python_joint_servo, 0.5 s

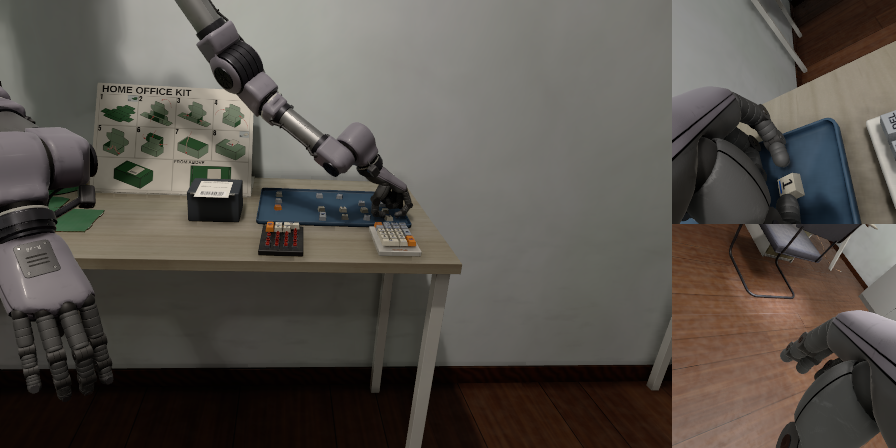R joints 22 -13 63 -16 -49 8, 612 -159 94, 0 0 -100, 100 0 0, 96, tips 15 -12 123, 26 105 124, 5 106 125, -16 106 122, -40 102 103. L joints 15 28 38 -10 -38 73, 421 649 9, 0 0 -100, -36 -93 0, 12, tips 16 -28 108, 23 -65 109, 5 -43 75, -11 -40 66, -27 -38 59. Torso joints 612. Base. Camera 1139 -298 460, -64 67 -38, 70 71 6
right.servo_j([0.392, -0.220, 1.094, -0.284, -0.854, 0.133])
right.gripper.move(0.096)
right.move_thumb(0.015, -0.012, 0.123)
right.move_index(0.026, 0.105, 0.124)
right.move_middle(0.005, 0.106, 0.125)
right.move_ring(-0.016, 0.106, 0.122)
right.move_little(-0.040, 0.102, 0.103)
left.servo_j([0.263, 0.486, 0.664, -0.179, -0.672, 1.267])
left.gripper.move(0.012)
left.move_thumb(0.016, -0.028, 0.108)
left.move_index(0.023, -0.065, 0.109)
left.move_middle(0.005, -0.043, 0.075)
left.move_ring(-0.011, -0.040, 0.066)
left.move_little(-0.027, -0.038, 0.059)
torso.move(0.612)
base.move(0.000, 0.000, 0.000)

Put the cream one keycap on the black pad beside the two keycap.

right.servo_j([0.393, -0.219, 1.093, -0.283, -0.854, 0.133])
left.servo_j([0.286, 0.480, 0.611, -0.199, -0.640, 1.276])
left.gripper.move(0.002)
left.move_thumb(0.016, -0.033, 0.108)
left.move_index(0.022, -0.056, 0.109)
